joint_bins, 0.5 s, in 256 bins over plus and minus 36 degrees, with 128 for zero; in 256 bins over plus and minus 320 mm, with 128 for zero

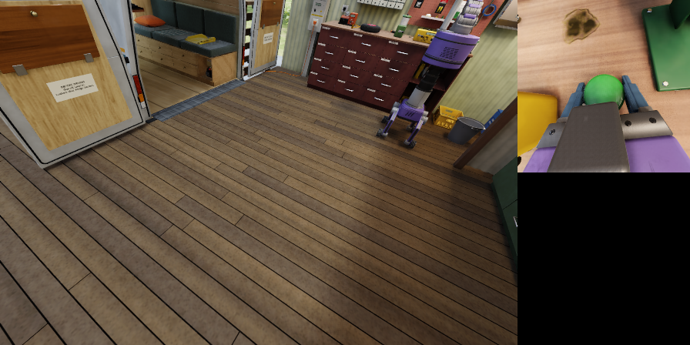R joints -4 24 6 18 -25 -4 15, 802 -5 925, 71 5 -71, 6 -100 0, 65. Torso joints 205. Base. Camera -3002 360 1336, 66 33 -68, 53 -84 10

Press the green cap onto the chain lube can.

128 128 128 128 128 128 127 163 128 128 128 128
